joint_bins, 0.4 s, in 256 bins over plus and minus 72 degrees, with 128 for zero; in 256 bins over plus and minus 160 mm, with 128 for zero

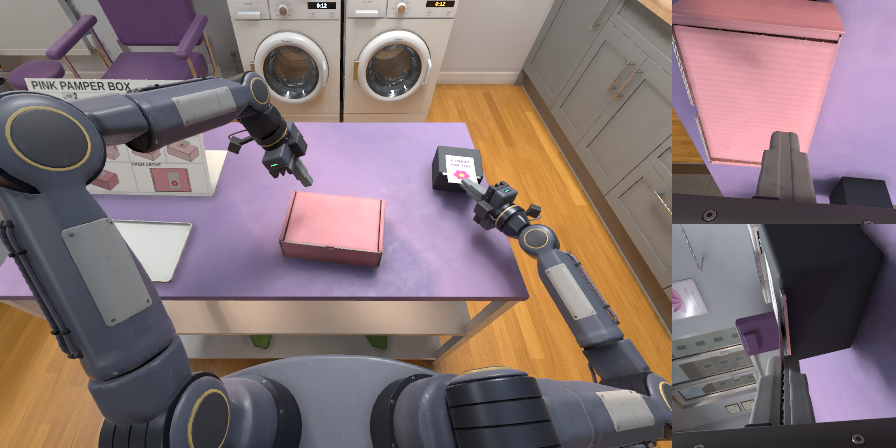R joints 85 95 89 98 -67 18 47, 595 -341 85, 89 44 -14, -17 3 -98, 0. L joints 2 40 19 80 -7 63 100, 529 65 170, -6 -42 -91, 99 -12 0, 0. Torso joints 488. Base. Head 0 55. Camera 46 -1 691, 57 0 -82, 0 -100 0

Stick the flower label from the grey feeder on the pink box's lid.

132 108 124 142 126 117 149 0 128 128 128 128 128 128 128 0 128 128 128 128 128 128
